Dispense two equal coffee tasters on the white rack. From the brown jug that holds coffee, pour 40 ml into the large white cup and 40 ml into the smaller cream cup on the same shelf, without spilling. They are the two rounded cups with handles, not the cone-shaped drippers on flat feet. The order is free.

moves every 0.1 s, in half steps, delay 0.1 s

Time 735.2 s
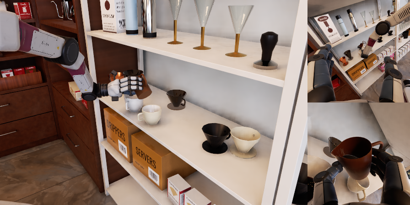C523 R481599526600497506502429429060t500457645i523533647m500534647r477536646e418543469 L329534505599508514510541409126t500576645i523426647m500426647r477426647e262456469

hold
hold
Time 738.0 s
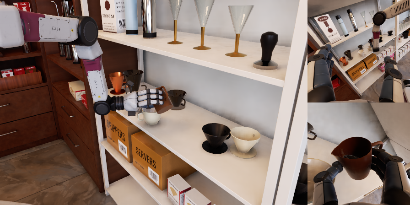C523 R503602491600498506503431427060t500457645i523533647m500534647r477536646e437527467 L329534505599508514510541409126t500576645i523426647m500426647r477426647e262456468

R500496500492494501500
R500494500492496497500
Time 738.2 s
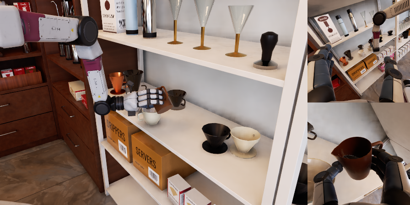C523 R503602491600498507504431428060t500457645i523533647m500534647r477536646e437526467 L329534505599508514510541409126t500576645i523426647m500426647r477426647e262456468

R500494500491500495500
R500494500489500493500
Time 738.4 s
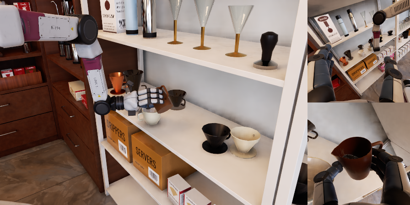C523 R503601491600498509504428431060t500457645i523533647m500534647r477536646e436526467 L329534505599508514510541409126t500576645i523426647m500426647r477426647e262456468

R500494500487500492500
R498492500487500490500
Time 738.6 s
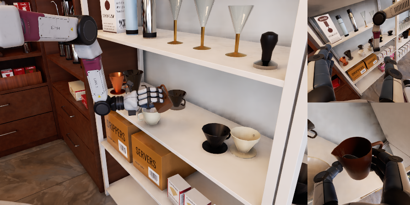C523 R503601491600496509503426433060t500457645i523533647m500534647r477536646e436526467 L329534505599508514510541409126t500576645i523426647m500426647r477426647e262456468

R498492502487500490500
R498492502487500490500
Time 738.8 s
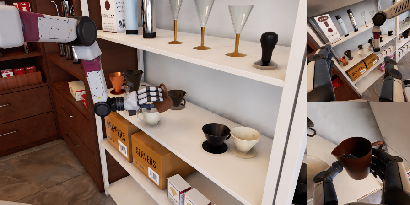C523 R503600491599493509500422437060t500457645i523533647m500534647r477536646e435528467 L329534505599508514510541409126t500576645i523426647m500426647r477426647e262456468

R498494502487500490500
R498494500489500491500
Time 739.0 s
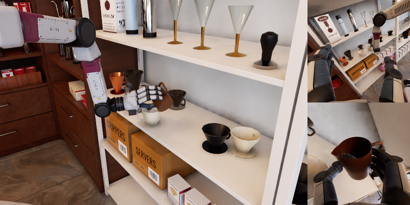C523 R503599492599490510497419441060t500457645i523533647m500534647r477536646e434529468 L329534505599508514510541409126t500576645i523426647m500426647r477426647e262456468

R500494500489500491500
R500494502489500493500
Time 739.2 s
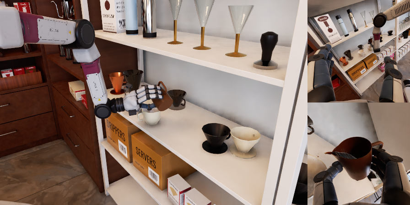C523 R503599492599487510495417445060t500457645i523533647m500534647r477536646e433530468 L329534505599508514510541409126t500576645i523426647m500426647r477426647e262456468

R498496502491500495500
R498496500495500495500
